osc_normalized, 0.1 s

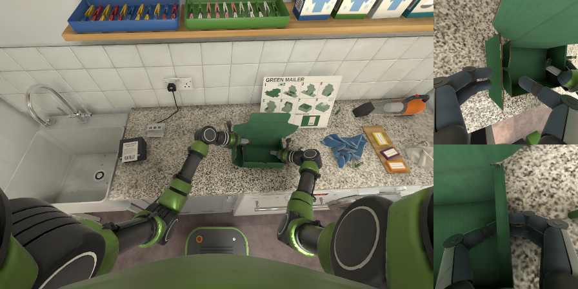R 566 -349 14, 62 -2 -79, -2 -100 1, 5, tips 0 -11 129, 12 11 130, -12 11 130. L 540 -100 134, 33 -35 -88, -13 -94 32, 40, tips 0 29 129, 12 -28 130, -12 -29 131. Base. Head 0 60. Camera 96 1 895, 50 0 -86, 0 -100 0

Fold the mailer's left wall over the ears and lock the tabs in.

[0.000, 0.000, 0.000, 0.000, 0.000, 0.000, 1.00, 0.000, 0.000, 0.000, 0.000, 0.000, 0.000, 0.000, 0.000, 0.000, 0.018, 0.109, -0.087, -0.161, -0.029, -0.061, 0.36, 0.000, 0.000, 0.000, 0.000, 0.000, 0.000, 0.000, 0.000, 0.000, 0.000, 0.000, 0.000, 0.000, 0.000]
